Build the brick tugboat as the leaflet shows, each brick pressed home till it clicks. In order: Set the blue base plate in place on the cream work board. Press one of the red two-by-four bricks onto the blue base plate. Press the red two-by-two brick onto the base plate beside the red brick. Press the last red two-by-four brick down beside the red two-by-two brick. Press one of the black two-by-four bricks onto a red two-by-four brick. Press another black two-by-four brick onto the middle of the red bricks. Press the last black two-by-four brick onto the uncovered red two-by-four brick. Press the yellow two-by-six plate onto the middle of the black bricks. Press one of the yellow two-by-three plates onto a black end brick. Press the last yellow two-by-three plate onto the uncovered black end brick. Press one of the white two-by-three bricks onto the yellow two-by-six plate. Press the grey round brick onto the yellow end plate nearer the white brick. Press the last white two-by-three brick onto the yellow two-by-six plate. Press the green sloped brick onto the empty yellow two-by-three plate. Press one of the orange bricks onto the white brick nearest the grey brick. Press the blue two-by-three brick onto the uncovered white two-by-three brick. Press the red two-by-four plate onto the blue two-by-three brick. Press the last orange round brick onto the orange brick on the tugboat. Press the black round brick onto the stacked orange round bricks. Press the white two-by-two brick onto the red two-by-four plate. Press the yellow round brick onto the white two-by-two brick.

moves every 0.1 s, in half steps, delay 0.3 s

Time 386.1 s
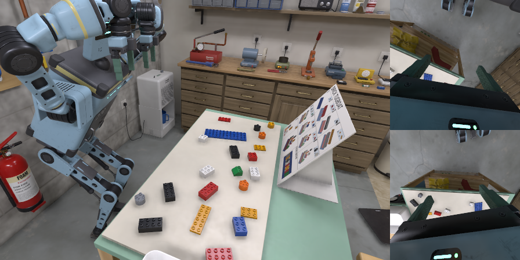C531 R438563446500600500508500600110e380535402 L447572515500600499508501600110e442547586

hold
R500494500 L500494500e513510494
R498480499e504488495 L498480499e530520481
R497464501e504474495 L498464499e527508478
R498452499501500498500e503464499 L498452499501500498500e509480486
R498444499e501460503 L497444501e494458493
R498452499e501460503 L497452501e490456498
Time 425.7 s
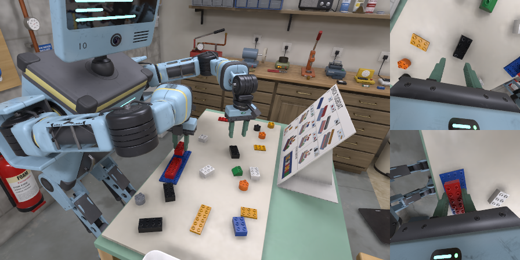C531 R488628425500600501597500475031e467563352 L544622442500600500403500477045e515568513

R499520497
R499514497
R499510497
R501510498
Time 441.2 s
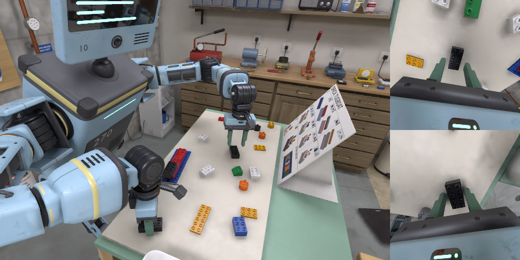C531 R471638348500600500510500401045e415572297 L543628434500600500400500498044e517573506

hold
hold
R500498500
R501484503500498500500
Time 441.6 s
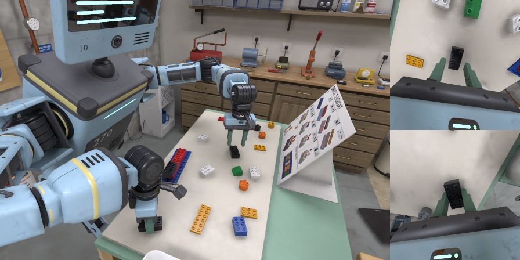C531 R471638348500600500510500401031e415572297 L543628434500600500400500498044e517573506

R502468505500496500500
R505460521500488500500
R507460539500480500500e529474515
R511470557499472502500e545472521
R515480568499466502500e556474527
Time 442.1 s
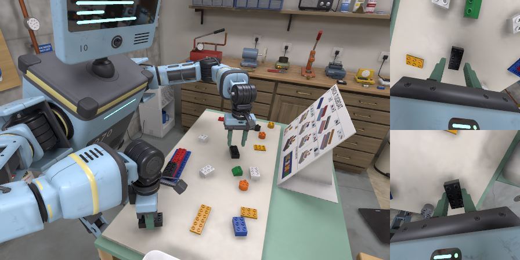C531 R471632350500600500514500401031e416569298 L543628434500600500400500498044e517573506

R516486572500462500500 L500502500
R517486570502462501500
R515488569502462501500
R515488569500462500500
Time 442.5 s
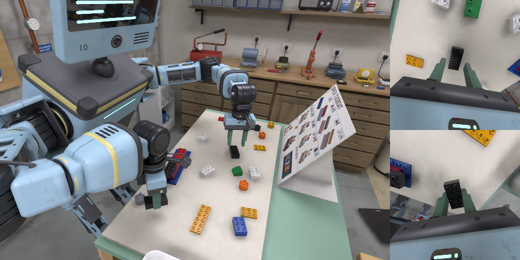C531 R474627364500600499538499407031e427564304 L543628434500600500400500498044e517573506

R514488571500462500500
R516490572502464501500e554488545
R515494569502464501500e552492549
R515496569501462498500e550494550
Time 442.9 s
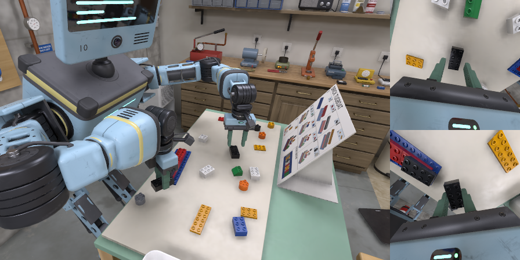C531 R477624379499600499563500422031e440562313 L542628434500600500400500498044e517573506

R514498571501462498500e549500552
R517496570500464500500e546500553
R515496569500464500500e543498556
R515498569500464500500e540500558
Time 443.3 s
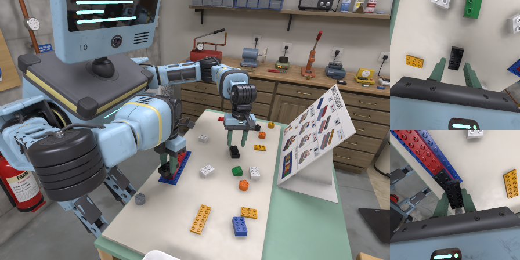C531 R480623394500600500582500443031e451561324 L543628434500600500400500498044e517573506

R513502562502466501500e534506551
R510504553502472501500e527508542
R507506533500482500500e516506525
R503508514e508502514
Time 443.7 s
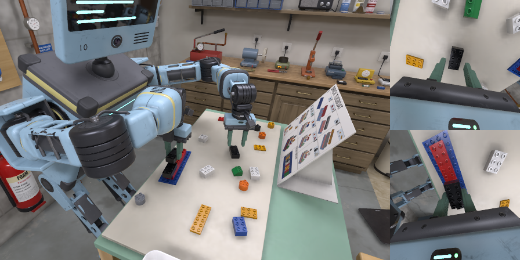C531 R483623409500600499594500467031e459561337 L542628434500600500400500498044e517573506

R501508503
R500502500501500498500
hold
hold
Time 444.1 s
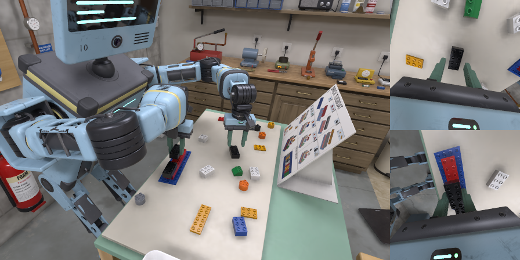C531 R484624414500600499597500474031e462562341 L542628434500600500400500498044e517573506

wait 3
R501506498 L499508502
R501512496500502500500 L499516504
R501518496 L498528506
R501522498 L499536504
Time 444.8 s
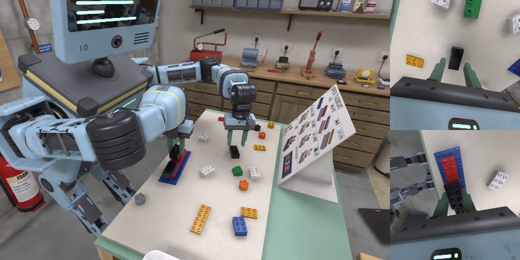C531 R484624413500600500597500474031e462562341 L543628434500600500400500498044e517574506

R499518497 L499538502
R500512496 L498530499
R499512497 L498518499
R498512499 L500510500500500500460
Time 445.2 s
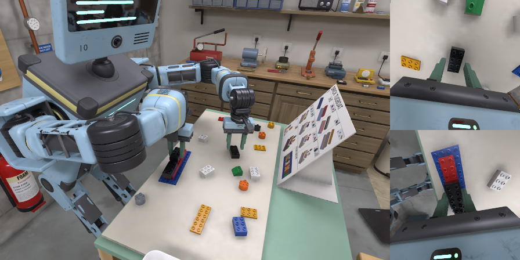C531 R484628413500600500596500474031e462564340 L542635435500600500400500498044e517577507

R496508500 L500504500500500500460
R495504502 L500500500500500500460
R497504501 L500500500500500500469
R502504501
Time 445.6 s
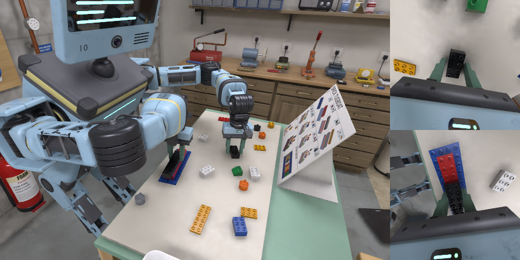C531 R484631412500600500596500474031e462565340 L542638435500600500400500497036e517578507

R502512501
R502522501
R502530501
R502534501
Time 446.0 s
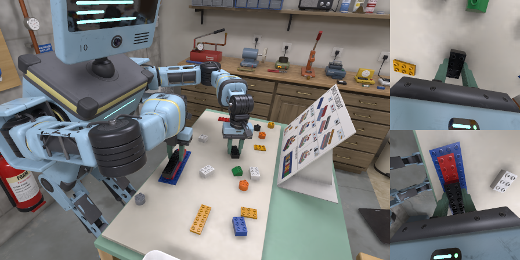C531 R484631412500600500596500474031e462565340 L542638435500600500400500498031e517578507

R502532501
hold
hold
hold
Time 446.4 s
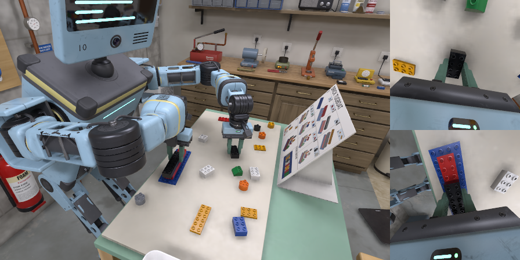C531 R484632412501600500596499474031e462566340 L542638435500600500400500497031e517578507

hold
L506500500
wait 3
R500520500
R500510500
R500506500
R500502500499500502513
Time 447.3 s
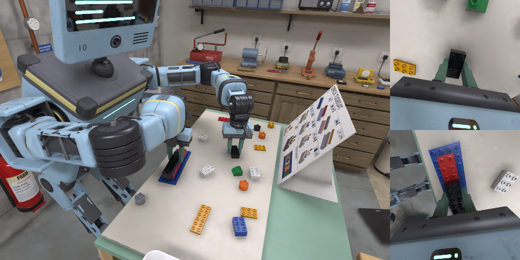C531 R484632412501600500596499474031e462566340 L542638435500600500400500497031e517578507

hold
R499500502500500500500
hold
R500498500
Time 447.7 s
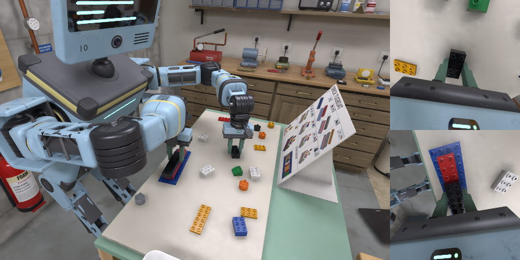C531 R484632412500600499596500474044e463566340 L542638435500600500400500497031e517578507

R500484500
R501466496
R506452483
R513448464500502500500
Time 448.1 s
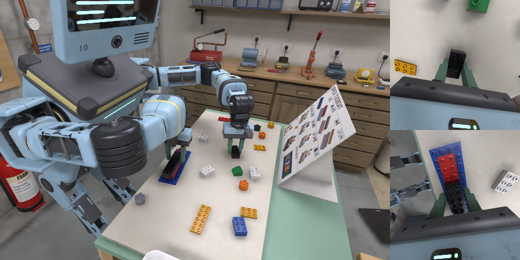C531 R484631413500600499596500474044e462565340 L542638435500600500400500497031e517578507

R522464440500504500500
R531486417500504500500e464496446 L500498500
R535500406499504502500 L498484499
R536504402499506502500 L490468498
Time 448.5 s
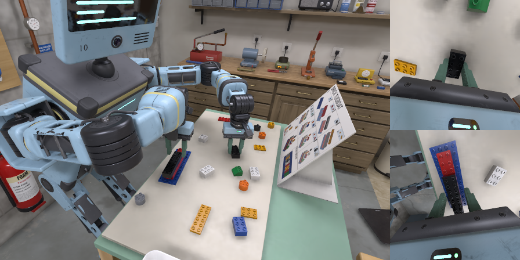C531 R486621407501600500596499473044e458562334 L542638435500600500400500497031e517578507

R534510402500506500500 L465460498500506500500
R534512404500504500500 L438460494500510500500
R535516406500504500500 L415468492500514500500
R535520406500506500500 L398478492499516502500e497480503
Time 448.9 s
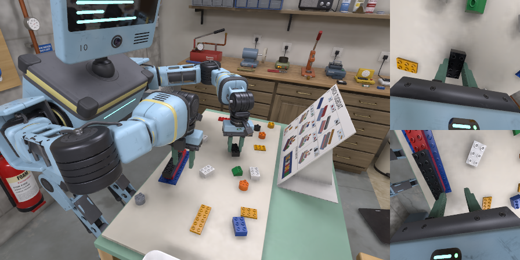C531 R494621387500600500595500469044e450564322 L541634435500600500400500498031e517576508

R534520408 L392486492501516503500
R531518417500504500500 L390486491501516503500
R521516444 L391486489499518502500
R512512468498502499500 L395486491500518500500
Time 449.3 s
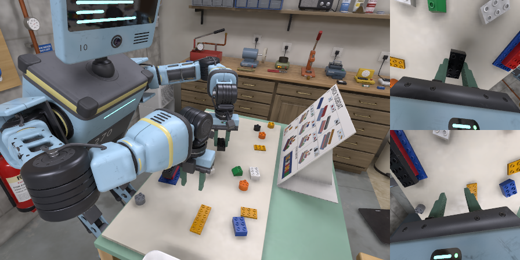C531 R501625367500600500594500466044e444568315 L521627433501600500400501509031e516572509

R505506487 L403490492500516500500e501482468
L419494494499512502500e500486470
Re500492500 L448502496501508503500e501496475
L477506498e501500485
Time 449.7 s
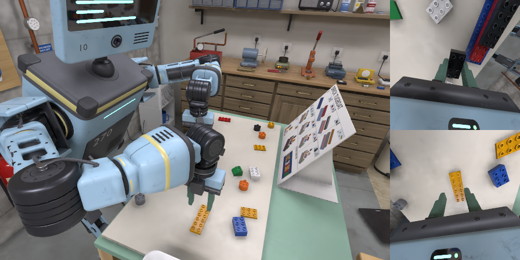C531 R505628356500600500593500464044e442571313 L498624430501600500402501522031e516569504

hold
L500504500
hold
hold
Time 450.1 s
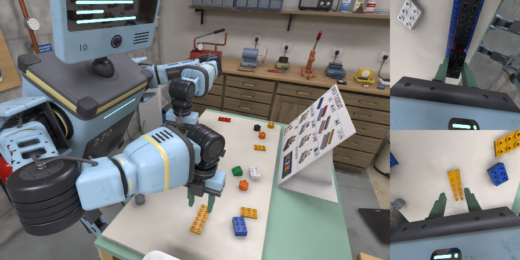C531 R505628355500600500593500464044e442569313 L489624429500600500404500526031e517568500

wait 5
L496500499
hold
hold
hold
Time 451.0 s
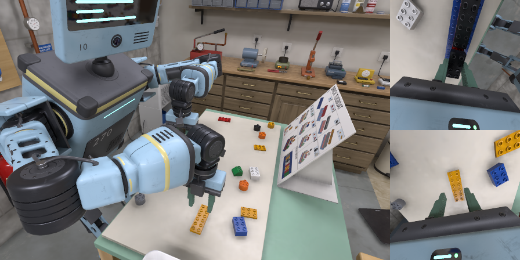C531 R505628356500600500593500464044e442569313 L489625429500600500404499526031e517568500

R501508498 L499504502
R502516494 L497512501
R503530492500498500500 L498520499
R504540495 L499522497
R503540497 L499518497
